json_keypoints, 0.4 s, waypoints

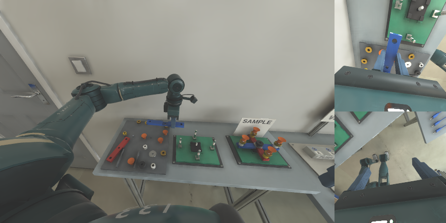R 331 -279 258, 0 0 -100, 0 -100 0, 110. L 489 178 122, 1 0 -100, -95 -31 0, 25. Base. Camera 108 37 505, 72 33 -61, 42 -91 0
{"right": {"points": [330.9, -279.1, 378.0, 331.0, -214.3, 257.9, 330.8, -344.2, 258.0]}, "left": {"points": [488.6, 178.5, 241.7, 467.6, 171.3, 121.6, 510.9, 185.2, 121.8]}, "base": [0.0, 0.0, 0.000]}

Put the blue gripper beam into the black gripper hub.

{"right": {"points": [330.8, -279.5, 377.9, 330.9, -214.5, 258.0, 330.7, -344.5, 257.9]}, "left": {"points": [489.0, 13.9, 232.6, 479.5, 10.6, 112.6, 498.2, 17.6, 112.6]}, "base": [-0.2, -0.1, 0.000]}
